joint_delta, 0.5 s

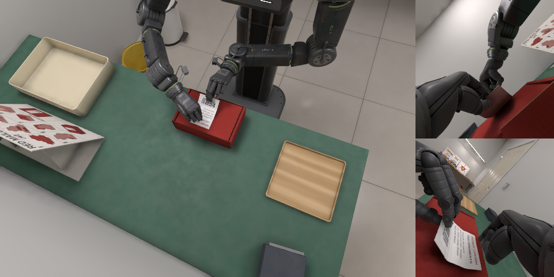R joints 13 35 -33 111 67 -46 -36, 441 -48 108, 17 37 -91, 38 83 41, 0, tips 17 37 68, 15 41 105, 5 37 62, -9 34 56, -19 33 50. L joints -5 14 -68 106 -94 -65 88, 359 -43 113, 85 -3 -53, -53 8 -85, 0, tips 14 -35 103, 19 -44 105, 7 -42 105, -9 -36 47, -18 -35 43. Torso joints 792. Base. Camera 734 192 869, -29 -22 -93, -40 91 -9

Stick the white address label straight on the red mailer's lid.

R489490489464512526456500t500500501i500500500m500500500r500500500l500500500 L500500500500500500500501t499486494i498508496m497510494r500500500l501501501 B500500500
